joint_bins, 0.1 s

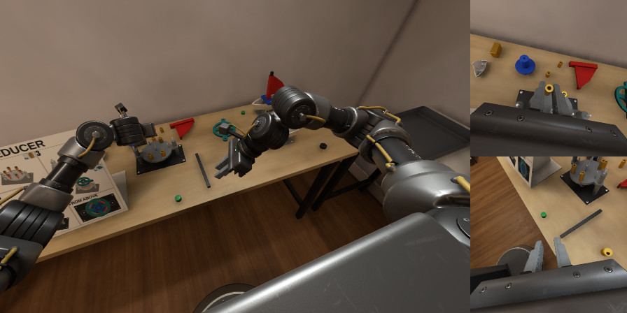R joints 66 42 -62 126 -69 -14 -86, 470 -106 153, 22 60 -77, 94 -35 0, 23. L joints 60 13 -50 74 -43 -63 -91, 765 110 129, 75 -2 -66, -3 -100 0, 15. Torso joints 724. Base. Camera 124 -28 617, 62 -23 -75, -35 -94 0

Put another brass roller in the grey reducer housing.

128 128 128 128 128 128 128 53 128 128 125 126 132 129 127 0 128 128 128 128
